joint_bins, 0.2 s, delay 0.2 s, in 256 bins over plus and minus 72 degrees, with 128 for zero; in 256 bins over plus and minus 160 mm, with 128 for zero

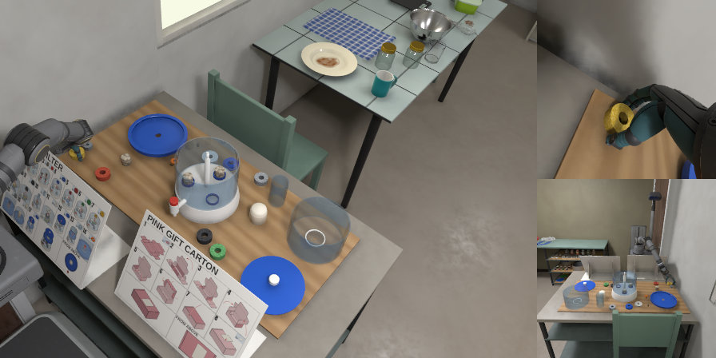R joints -10 70 19 66 29 26 -81, 550 285 26, 0 0 -100, 34 94 0, 55, tips 13 5 105, 20 73 106, 5 72 105. Torso joints 580. Base. Camera -43 -874 1317, 57 34 -75, 62 -78 11

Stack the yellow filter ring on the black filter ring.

128 128 128 128 128 128 128 134 128 130 128 128 125 128 128 126 128 128 128 128 128
